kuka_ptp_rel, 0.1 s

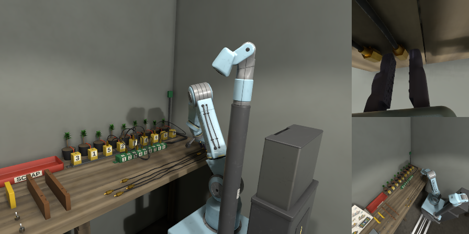R joints 2 24 -36 117 -33 31 68, 432 -310 23, 1 -51 -86, 100 3 0, 18. Torso joints 326. Base. Camera -342 725 510, 68 -69 -23, -70 -71 5

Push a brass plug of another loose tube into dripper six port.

PTP_REL {A1 0.23, A2 0.48, A3 0.10, A4 0.02, A5 0.24, A6 -0.57, A7 0.19}
